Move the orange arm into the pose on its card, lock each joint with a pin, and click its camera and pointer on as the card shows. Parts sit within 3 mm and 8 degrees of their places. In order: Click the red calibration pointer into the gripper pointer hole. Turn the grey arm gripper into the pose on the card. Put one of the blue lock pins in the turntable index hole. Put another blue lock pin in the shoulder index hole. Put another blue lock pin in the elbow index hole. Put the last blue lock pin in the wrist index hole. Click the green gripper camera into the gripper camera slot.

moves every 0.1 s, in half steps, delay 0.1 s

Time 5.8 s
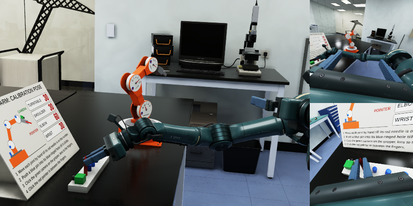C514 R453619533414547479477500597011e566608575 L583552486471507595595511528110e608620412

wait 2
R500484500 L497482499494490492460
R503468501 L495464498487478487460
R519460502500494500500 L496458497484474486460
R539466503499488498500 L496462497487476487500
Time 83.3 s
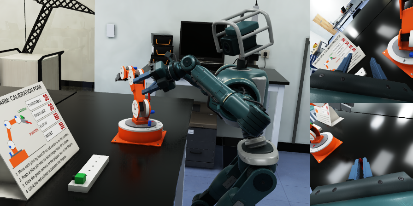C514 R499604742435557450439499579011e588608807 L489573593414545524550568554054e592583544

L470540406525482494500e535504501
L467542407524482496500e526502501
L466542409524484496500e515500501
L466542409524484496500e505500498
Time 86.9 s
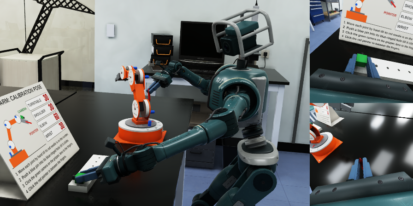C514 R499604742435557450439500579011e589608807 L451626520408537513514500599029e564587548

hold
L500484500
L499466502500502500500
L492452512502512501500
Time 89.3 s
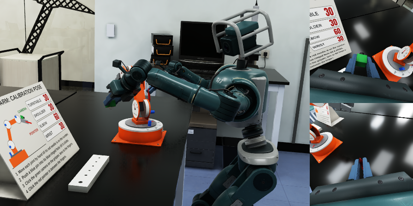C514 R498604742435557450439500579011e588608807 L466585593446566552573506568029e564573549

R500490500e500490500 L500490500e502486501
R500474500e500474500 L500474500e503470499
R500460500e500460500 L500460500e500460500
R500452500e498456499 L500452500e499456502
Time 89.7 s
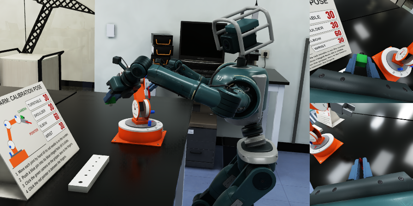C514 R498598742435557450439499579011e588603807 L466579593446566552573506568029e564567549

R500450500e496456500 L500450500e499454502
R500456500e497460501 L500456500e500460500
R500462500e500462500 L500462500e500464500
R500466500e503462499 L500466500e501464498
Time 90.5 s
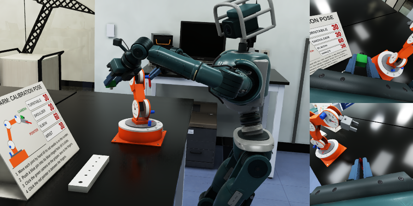C514 R499586742435558450439500579011e589590807 L466566593446566552573506568029e564553549

hold
hold
R500500500 E496501
E477505
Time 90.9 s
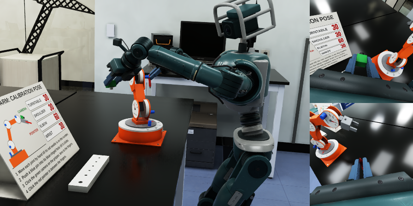C514 R499585742435557450439500579011e589590807 L466566593446566552573506568029e564553549

E446512
E413520
E391525
E385526
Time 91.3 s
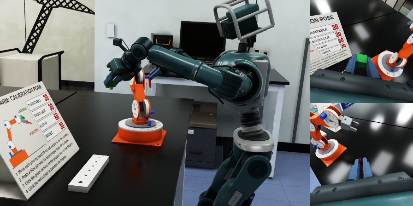C514 R499585742435557450439500579011e589590807 L466566593446566552573506568029e564553549

E400522
E431515
hold
hold
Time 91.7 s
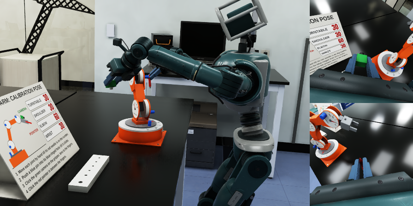C514 R499585742435557450439500579011e589590807 L466566593446566552573506568029e564553549

hold
hold
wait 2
L500498506
L498492533500502498500
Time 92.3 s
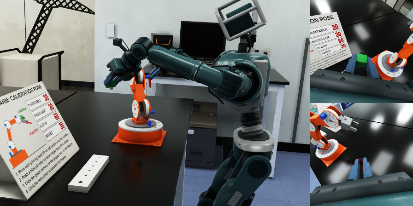C514 R499585742435557450439500579011e589590807 L465566594446566552573506568029e564553549

L498484565
L499476587500502498500
L500474599500504498500
L500476601e466458527
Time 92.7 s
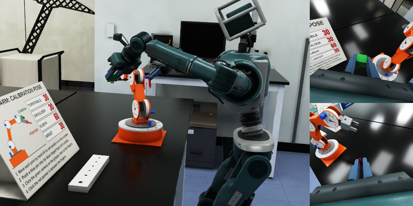C514 R499585742435557450439499579011e589590807 L465561611449567553575505566029e558548553

L501476603500502498500e467454531
L503476602e463460534
L503476602498502500500e462462538
L502478600e463460542
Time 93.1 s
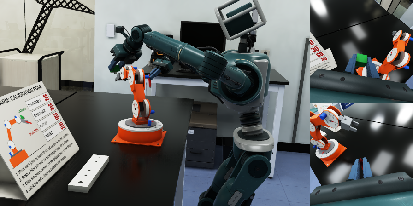C514 R499585742435558450439499579011e589589807 L466556637450569553576505565029e550538561

L505476602500502502500e465460548
L505478604500504502500e466460552
L503478604500506500500e463462559
L503478602502508500500e462466563
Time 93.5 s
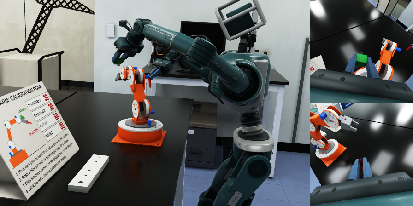C514 R499585742435557450439499579011e589589807 L467551657451569554578505563029e542529573

L503480602502510500500e465472565
L503482604501512498500e462476571
L504486606501514496500e463484575
L504496606501518496500e464492577
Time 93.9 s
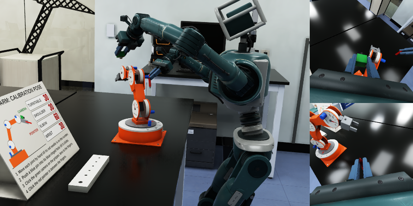C514 R499585742435558450439499579011e589589807 L467548680458570558583503556029e533524589

L505510604497520497500
L507532595493520498500
L508554582491518496500
L503560561490514492500
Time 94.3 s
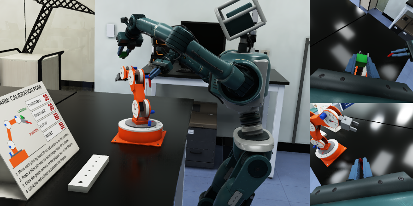C514 R499585742435558450439499579011e589589807 L469554701470574560590503543029e526526606

L500556541491508490500
L499534519494504493500
L499510504
hold
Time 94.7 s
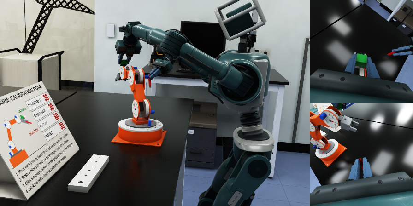C514 R499585742435557450439500579011e589589807 L468562707476578558592500539029e522529613

L502500500
hold
hold
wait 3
L495516505
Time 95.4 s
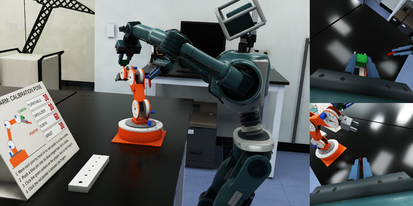C514 R499585742435557450439500579011e589589807 L468562707476578558592500539029e523529613

L493530512
L492536516500498500500
L493532514
L496520507
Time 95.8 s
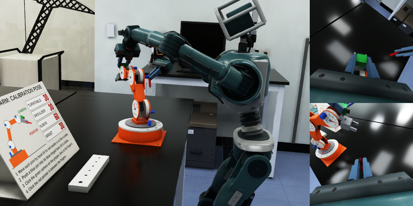C514 R499585742435558450439500579011e589589807 L467568709475578558592500539029e521532615

hold
hold
hold
L502502500
L503506497
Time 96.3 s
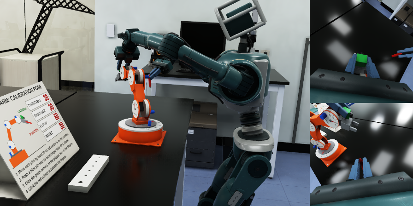C514 R499585742435557450439500579011e589589807 L467570710475578558592500539029e521532615

L503508495
L502508493
L503510495
L501508498
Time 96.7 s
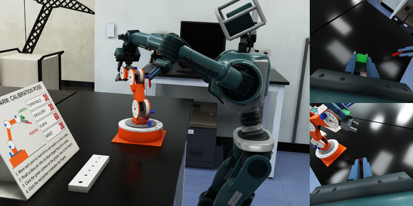C514 R499585742435557450439500579011e589589807 L467572709475578558592500540029e521533614

hold
L500500500
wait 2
L500500498
L501500496500500498500
hold
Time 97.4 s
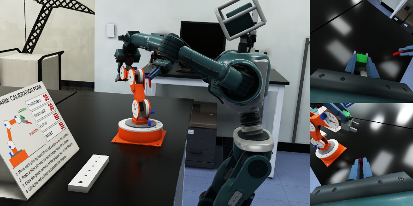C514 R499585742435557450439500579011e589589807 L468573708476578558592499539029e521533613

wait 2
L501500496
L500502494500500502500
L500504492
hold
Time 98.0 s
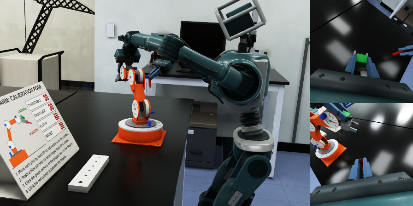C514 R499585742435557450439500579011e589589807 L468573708475577558592500539029e520533613

hold
L500500498500500500500
hold
hold
hold
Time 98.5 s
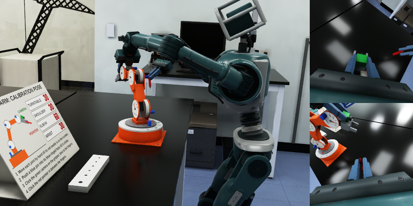C514 R499585742435557450439500579011e589589807 L468573708476578558592499539029e520533613

L500500500
hold
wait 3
L500500500500500500515
hold
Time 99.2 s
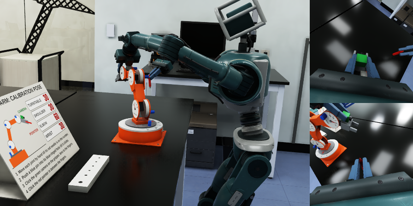C514 R499585742435557450439500579011e589589807 L468573708476578558592499539033e520533613

hold
hold
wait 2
R467494498493506489500 L500484494
R433488496486510479500 L501466489
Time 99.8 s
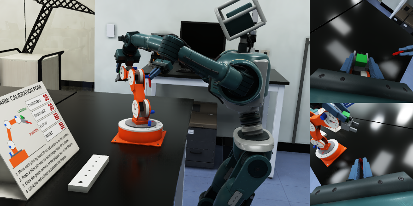C514 R498585742435558450440501580011e585590805 L468573708476578558592499539044e521533613

R417484490484512475500 L499448488500498502500
R417484488484514475500 L499432486503494503500
R419482487481516474500 L496418468510490506500
R423484488479516474500 L489416447516484508500
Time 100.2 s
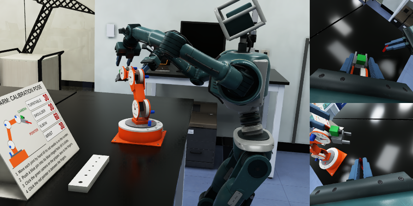C514 R480582740443563448449523583011e563590795 L468560705472576559591501542044e524528609

R433488486480516476500 L486418437517482510500
R441490486480518476500 L488428443513486509500
R450492488477518475500 L494456467508492506500
R458494488478516477500 L498488490
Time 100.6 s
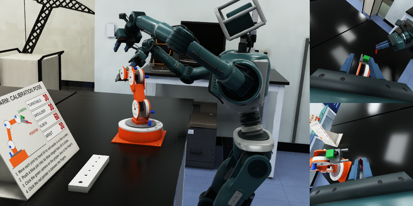C514 R465579737449565444466545583011e551586786 L465543693460567563585501552044e529524598

R464496488479514474500
R473494490479514474500
R479496491479514474500
R484498492479512474500
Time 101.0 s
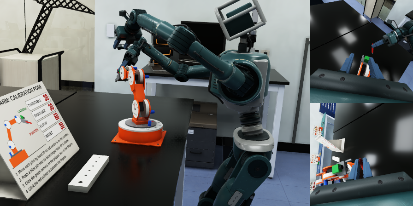C514 R458578735455564438486564576011e544582780 L465543692460566563585501553044e529524598

R488498493481512472500
R490498494481512472500
R492498492481512472500
R494500493481510472500
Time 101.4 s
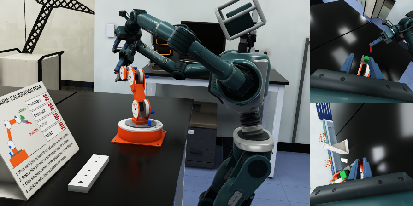C514 R455577733463563431507576565011e540579775 L465543692460566563585501553044e529524598

R497498495481510472500
R499498494481512472500
R498500492481512472500
R497498495479512474500
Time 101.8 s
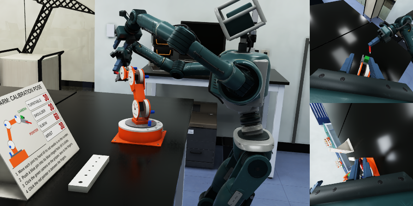C514 R455577731471559425530581551011e538577772 L465543692460566563585501553044e529524598

R497498495479512472500
R498500492481512472500
R500500492481512472500
R500500492481514472500
